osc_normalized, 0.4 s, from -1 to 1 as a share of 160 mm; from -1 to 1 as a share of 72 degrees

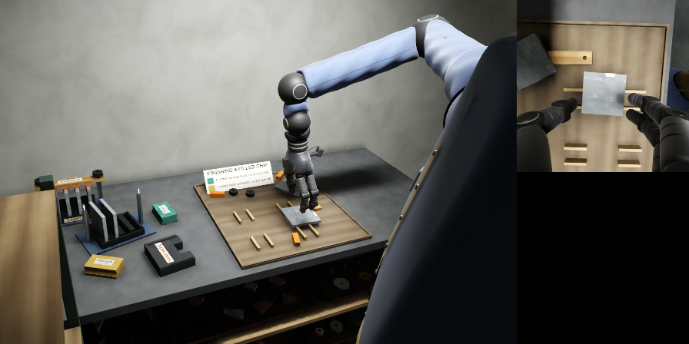R 537 -508 949, -8 -12 -99, -78 62 -1, 84, tips 0 -54 177, 15 52 178, -15 52 178. Camera 97 611 1654, 41 -78 -46, -87 -49 5

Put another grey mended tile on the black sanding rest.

[-0.003, -0.011, -0.040, 0.018, -0.007, -0.001, -0.10, 0.000, 0.000, 0.000, 0.000, 0.000, 0.000, 0.000, 0.000, 0.000]
